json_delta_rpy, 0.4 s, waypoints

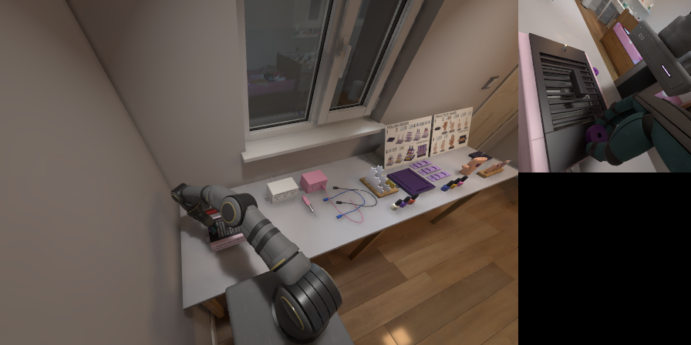R 451 209 92, 2 0 -100, -83 -55 -1, 20, tips 14 22 105, 20 56 106, 5 55 105. Base. Camera 17 132 820, 68 -24 -70, -33 -94 0

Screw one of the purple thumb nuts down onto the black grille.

{"arm": {"position": {"x": 1.5, "y": -1.4, "z": -0.3}, "rotation": {"roll": 0.3, "pitch": 0.8, "yaw": -43.2}, "grip": 0.09, "thumb": {"thumb_x": 0.6, "thumb_y": -0.6, "thumb_z": 0.0}, "index": {"index_x": 0.3, "index_y": 0.3, "index_z": -0.2}, "middle": {"middle_x": 0.2, "middle_y": 0.6, "middle_z": 0.4}}, "base": {"forward": 0.0, "left": 0.2, "turn_left": 0.0}}
